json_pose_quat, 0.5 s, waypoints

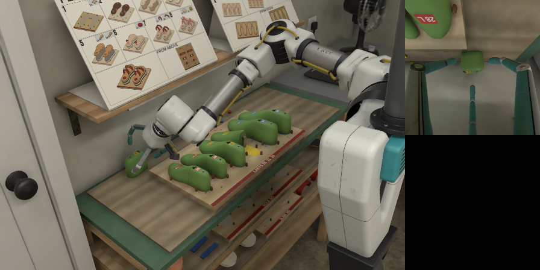R 707 16 91, 66 -3 -75, 39 87 31, 92, tips 0 -52 199, 45 26 199, -45 26 199. Base. Camera -148 606 785, 59 -61 -53, -74 -67 -5
{"arm": {"position": [0.707, 0.016, 0.091], "rotation": [0.343, 0.245, 0.904, 0.078], "gripper": 0.092, "thumb": [0.000, -0.052, 0.199], "index": [0.045, 0.026, 0.199], "middle": [-0.045, 0.026, 0.199]}, "base": [0.000, 0.000, 0.000]}

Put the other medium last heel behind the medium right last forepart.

{"arm": {"position": [0.744, 0.014, 0.049], "thumb": [0.000, -0.053, 0.199], "index": [0.045, 0.027, 0.199], "middle": [-0.046, 0.027, 0.199]}}
